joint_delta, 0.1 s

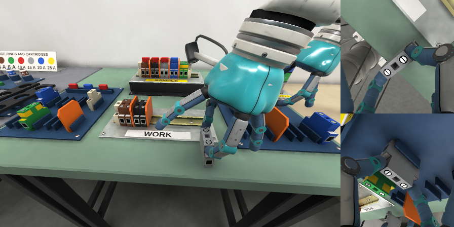R joints 89 62 -102 94 -62 50 33, 488 -227 51, -1 34 -94, -100 -5 -1, 41, tips 0 -27 123, 97 0 108, 0 28 123, -97 0 108. L joints 103 8 -95 93 -78 79 104, 315 -33 52, -2 23 -97, 100 6 -1, 33, tips 0 23 122, 82 0 118, 0 -24 122, -82 0 118. Torso joints 453. Base. Head 7 36. Camera 164 11 205, 80 10 -59, 13 -99 0

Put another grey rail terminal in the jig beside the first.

R500500499500499499500481t500505500i499500500m500494500r501500500 L506543504515509514473485t500468478i495500503m500544463r505500503 B500500500
